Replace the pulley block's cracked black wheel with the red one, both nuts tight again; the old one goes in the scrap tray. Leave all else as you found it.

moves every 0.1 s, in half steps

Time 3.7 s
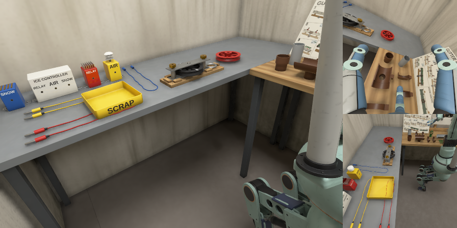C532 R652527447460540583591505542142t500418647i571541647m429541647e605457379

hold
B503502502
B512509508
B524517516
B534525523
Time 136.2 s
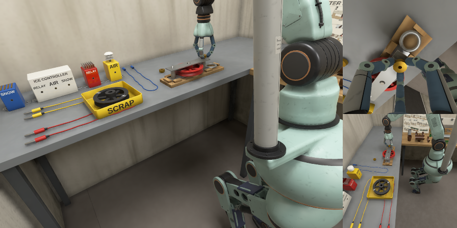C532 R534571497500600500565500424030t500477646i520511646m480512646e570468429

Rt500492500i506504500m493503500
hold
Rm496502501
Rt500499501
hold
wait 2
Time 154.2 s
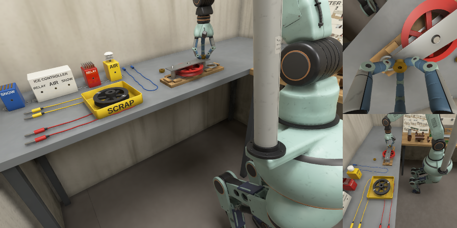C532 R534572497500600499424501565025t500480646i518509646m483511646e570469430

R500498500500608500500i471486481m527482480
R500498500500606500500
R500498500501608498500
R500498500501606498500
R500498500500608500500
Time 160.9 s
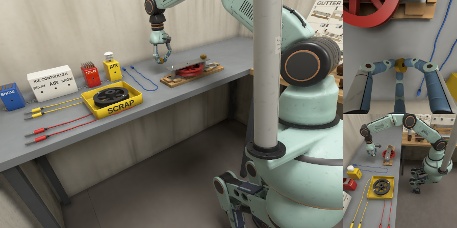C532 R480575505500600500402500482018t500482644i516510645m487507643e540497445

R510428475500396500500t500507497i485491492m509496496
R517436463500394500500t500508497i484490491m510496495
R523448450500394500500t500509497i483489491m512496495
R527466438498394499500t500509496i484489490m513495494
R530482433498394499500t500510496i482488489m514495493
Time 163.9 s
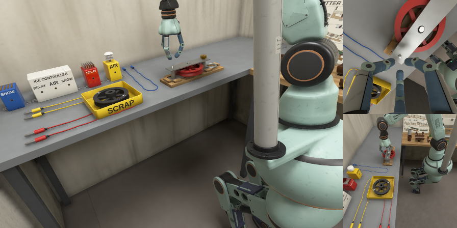C532 R496562471500600500565500424025t500479646i518510647m482510647e560468421

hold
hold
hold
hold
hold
B497500500
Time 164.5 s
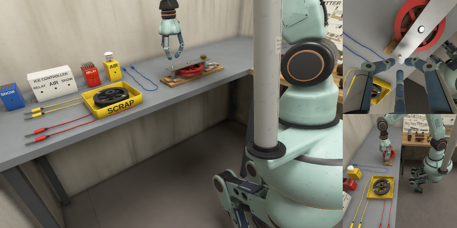C532 R496562471500600500565500424025t500479646i518510647m482510647e560468421

B489500500
B475500500
B461500500
B451500500
B444500499
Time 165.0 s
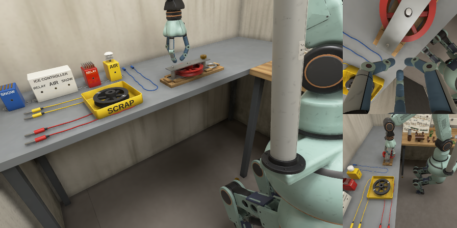C532 R502562457500600500565500424025t500479646i518510647m482510647e566468408

B441500499
B442500500
B448500500
B457500500
B469500500
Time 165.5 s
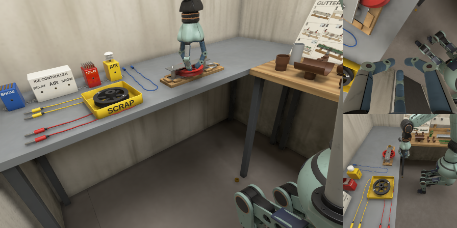C532 R515561430500600500564500423025t500479646i518510647m482510647e579468381

B483500500
hold
hold
hold
hold
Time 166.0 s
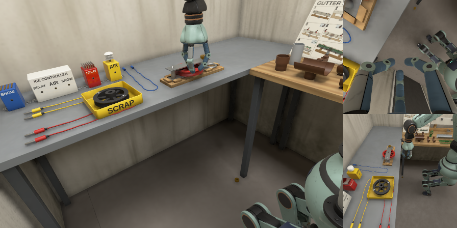C532 R517562427500600500564500423025t500479646i518510647m482510647e581468377

R501500498
hold
hold
hold
R500504500
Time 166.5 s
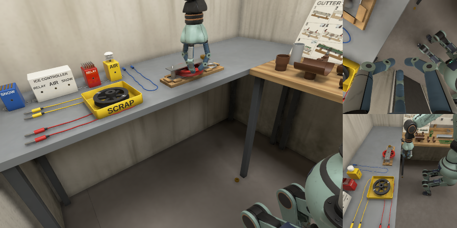C532 R517562426500600500564500424025t500479646i518510647m482510647e581468377

R500514500e499514502
R499528502e500530503
R500542500e501542506
R500552500e500544507
R499554502e499544509
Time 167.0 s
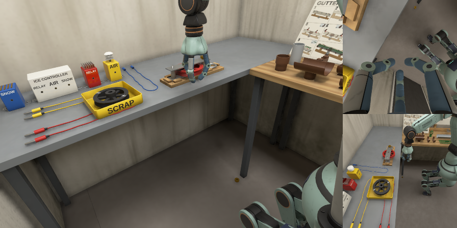C532 R517571426500600500564500423025t500479646i518510647m482510647e581476378

R499546502e500542507
R500538500e502540504
R500536500e505540503
R500536500e504540505
R500538500e504538505
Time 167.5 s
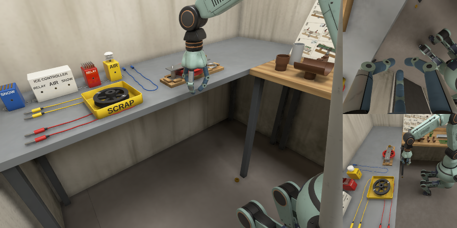C532 R517584426500600500564500423025t500479646i518510647m482510647e581487379

R500536500e502536504
R501532498e503534502
R501520498e506528499
R501508498
hold
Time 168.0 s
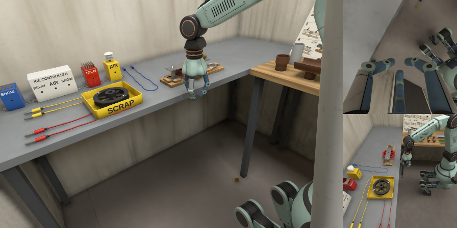C532 R517589426500600500564500423025t500479646i518510647m482510647e583495380

hold
hold
hold
R515516489500510500500t500491500i508505500m492504500
R532532479500520500500t500487500i511507500m488507500
R549546468500530500500i510506500m490506500
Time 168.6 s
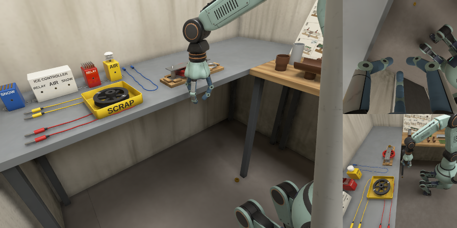C532 R519592425500600500560500420034t500474646i522512647m479512647e585494378

R559558461501540498500
R558572463500542497500
R547584472497542498500
R530598485498540496500
R515602496498536496500
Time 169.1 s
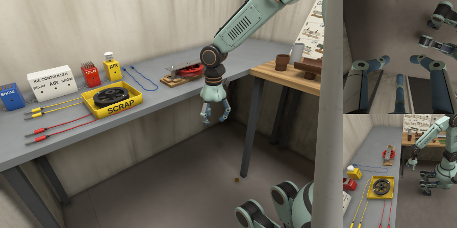C532 R533611416501600499527499404052t500466646i529517647m471517647e585494379

R510608500498536496500
R509606501498536496500
R509606501498536496500
R509606501501534496500
R509604501501534496500
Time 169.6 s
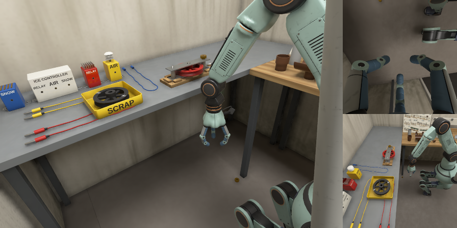C532 R536641416504600496493496400052t500466646i529517647m471517647e571507393

R509604501499536494500
R510606502499536494500
R510606502501534496500
R510604502501534496500
R512604504501536496500
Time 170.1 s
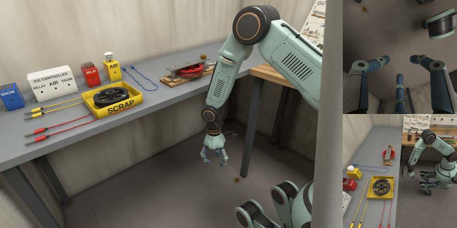C532 R539670416507599493461496408052t500466646i529517647m471517647e558528406

R514604505502536497500
R516604509502536497500
R518602513502538497500
R520602514504538498500
R521602515504538498500
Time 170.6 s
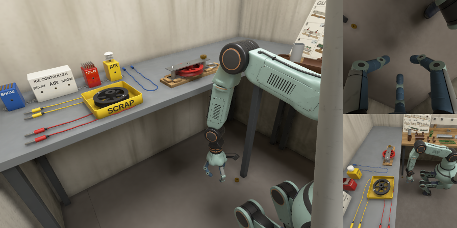C532 R543701419508599491429499430052t500466646i529517647m471517647e553554416

R522602518504538498500
R525602520504538498500
R523600519504538498500
R523600519504538498500
R523600519506538499500
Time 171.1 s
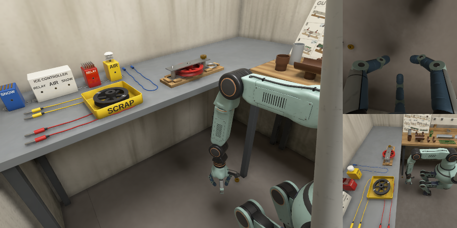C532 R549729424507599490408503460052t500466646i529517647m471517647e556581422

R523602519506538499500
R525598520504538498500
R535594520504540498500
R547588521506542499500
R563578522504542501500
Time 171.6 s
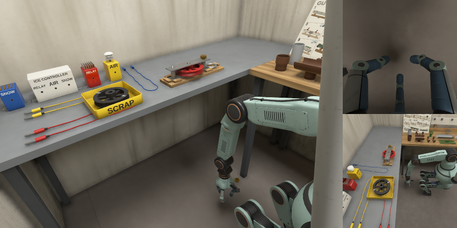C532 R558756429506599491400506498052t500466646i529517647m471517647e565609422

R576564524504540501500
R586554524507538500500
R590546524507538500500
R593540524506538502500
R595540525504536501500
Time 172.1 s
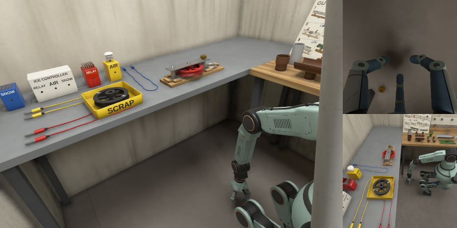C532 R582771436502600494407504535052t500466646i529517647m471517647e584623424

R592540523504536501500
R584536520504534501500
R565528516504526501500
R544518511502516501500
R523510506502508501500
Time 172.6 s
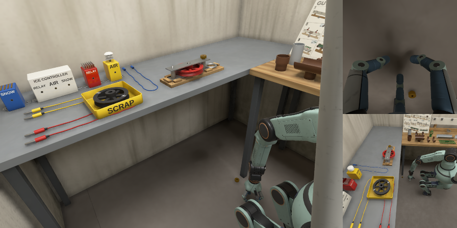C532 R601780441500600496419503559052t500466646i529517647m471517647e601633421

hold
hold
hold
hold
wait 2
R499500502
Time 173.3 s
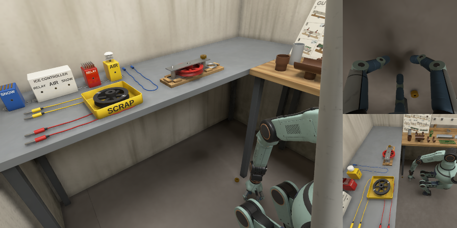C532 R602780442500600497420502560052t500466646i529517647m471517647e601634421

hold
hold
hold
B504500500
B513501500
B527501500
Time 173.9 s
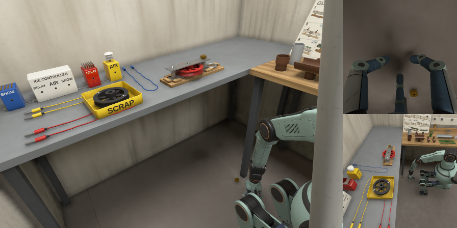C532 R601780444500600497420502560052t500466646i529517647m471517647e600634423

B540502500
B550503500
B556503500
B560503500
B560503499
